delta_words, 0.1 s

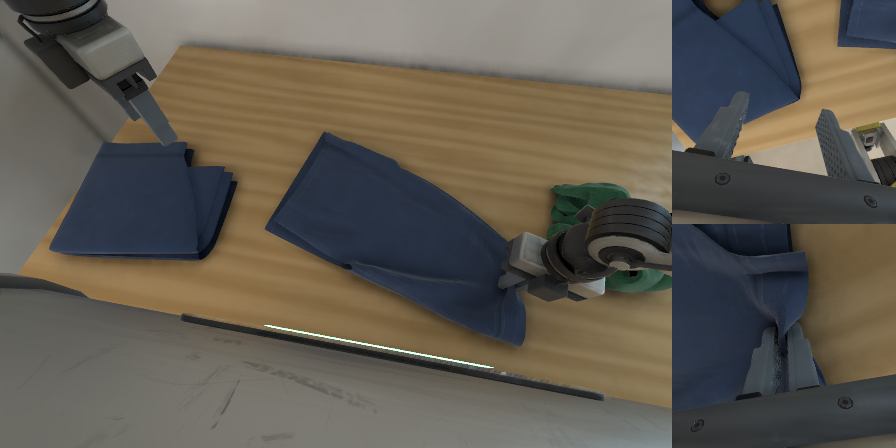R 302 485 140, -5 100 3, 90 6 -43, 8. L -239 261 287, 0 100 0, 77 0 -64, 60. Base. Head 10 62. Camera 503, 0 88 47, 100 0 0

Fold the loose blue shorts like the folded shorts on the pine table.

R down 4 near 1 tipnear 1 close 2 L right 0 B500500500 E500500
